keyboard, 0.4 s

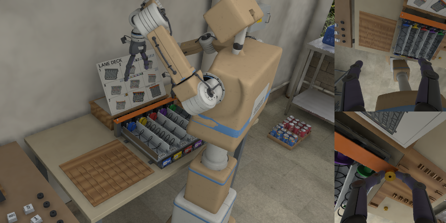R 132 987 1693, 1 100 0, 29 0 96, 19, tips 0 -19 146, 0 17 146. L -76 610 1215, 0 100 0, 52 0 85, 126, tips 0 75 146, 0 -74 147. Base. Camera 1105, 5 55 83, 100 -9 0

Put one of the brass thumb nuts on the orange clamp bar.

R> d2 e19 j1 x16 thumb 0 8 -5 index 0 -11 -9 L> a1 w1
